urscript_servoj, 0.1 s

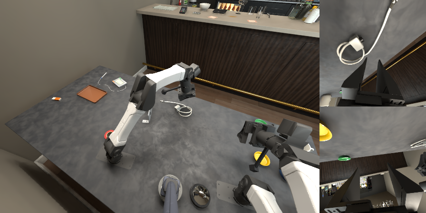R joints -11 -51 148 32 76 -9, 289 -307 115, 79 11 -61, -11 99 3, 75. L joints 33 45 51 64 89 -44, 503 45 80, 27 -20 -94, 95 23 22, 30. Camera -85 21 643, 64 18 -75, 27 -96 0
servoj([-0.1853, -0.8873, 2.5844, 0.5522, 1.3199, -0.1633]) # right
rq_move(0) # right
servoj([0.5773, 0.7934, 0.8944, 1.1147, 1.5519, -0.7764]) # left
rq_move(152) # left

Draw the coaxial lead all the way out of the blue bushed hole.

servoj([0.5780, 0.7612, 0.8310, 1.2059, 1.5519, -0.7764]) # left
